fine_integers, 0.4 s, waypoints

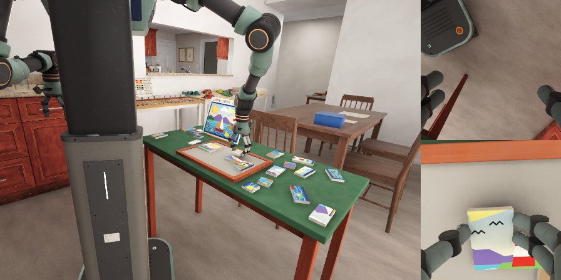R 130 -528 47, 0 1 -100, -85 -52 0, 43, tips 0 -30 145, 12 31 147, -12 30 147. L 290 275 185, 0 0 -100, 47 88 0, 103, tips 0 61 145, 12 -59 147, -12 -59 147. Base. Camera -786 -153 422, 92 -23 -32, -23 -97 5
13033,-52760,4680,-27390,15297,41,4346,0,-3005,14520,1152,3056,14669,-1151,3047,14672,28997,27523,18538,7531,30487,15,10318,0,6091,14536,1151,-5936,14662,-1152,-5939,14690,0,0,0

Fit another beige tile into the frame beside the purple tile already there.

13145,-52686,4281,-27408,15338,23,2885,0,-2114,14338,1152,2301,14546,-1152,2382,14565,29012,27541,18526,7695,30510,-29,10360,0,6169,14521,1151,-5967,14658,-1151,-5971,14685,45,62,3
